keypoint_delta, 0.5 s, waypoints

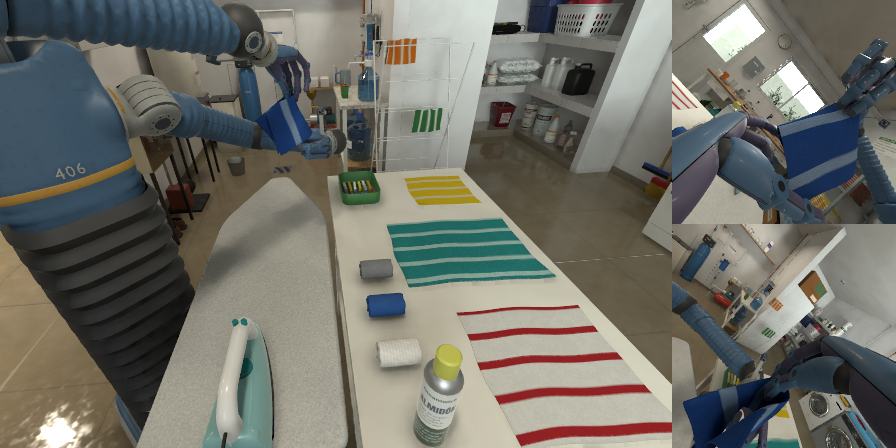R -118 184 842, 16 92 37, 36 -40 84, 1, tips 18 32 144, 23 49 142, 6 48 141, -10 80 137. L -130 297 833, -80 -19 -57, -59 12 80, 76, tips 15 21 140, 15 -104 142, 6 -34 81, -9 -31 70. Camera 1514, -2 55 83, 100 3 0

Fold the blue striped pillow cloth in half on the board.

R500500509501498505498502497t500504500i499498498m500498499r500500500 L489498495499493508495490507t500500500i500500500m500500500r500499499
